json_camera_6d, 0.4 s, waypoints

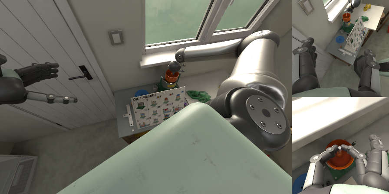R 243 -254 829, 26 -25 93, 96 18 -22, 3, tips 0 -13 144, 23 79 145, 0 8 146, -23 81 144. L -292 -44 336, 53 -19 83, 65 71 -26, 126, tips 0 76 145, 23 -74 147, 0 -74 147, -23 -74 147. Base. Camera 842, 0 -55 -84
{"right": {"position": [0.243, -0.254, 0.829], "rotation": [0.112, -0.951, -0.287, 0.960, 0.178, -0.215], "gripper": 0.003, "thumb": [0.000, -0.013, 0.144], "index": [0.023, 0.079, 0.145], "middle": [0.000, 0.008, 0.146], "ring": [-0.023, 0.081, 0.144]}, "left": {"position": [-0.292, -0.044, 0.336], "rotation": [0.540, -0.674, -0.503, 0.652, 0.713, -0.256], "gripper": 0.126, "thumb": [0.000, 0.076, 0.145], "index": [0.023, -0.074, 0.147], "middle": [0.000, -0.074, 0.147], "ring": [-0.023, -0.074, 0.147]}, "base": [0.000, 0.000, 0.000]}

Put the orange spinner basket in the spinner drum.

{"right": {"position": [0.240, -0.253, 0.833], "rotation": [0.112, -0.951, -0.287, 0.962, 0.176, -0.208], "gripper": 0.000, "thumb": [0.000, 0.001, 0.137], "index": [0.023, 0.079, 0.145], "middle": [0.000, -0.015, 0.133], "ring": [-0.023, 0.081, 0.144]}, "left": {"position": [-0.291, -0.043, 0.334], "rotation": [0.541, -0.674, -0.504, 0.652, 0.714, -0.255], "gripper": 0.126, "thumb": [0.000, 0.076, 0.145], "index": [0.023, -0.074, 0.147], "middle": [0.000, -0.074, 0.147], "ring": [-0.023, -0.074, 0.147]}, "base": [0.000, 0.000, 0.000]}
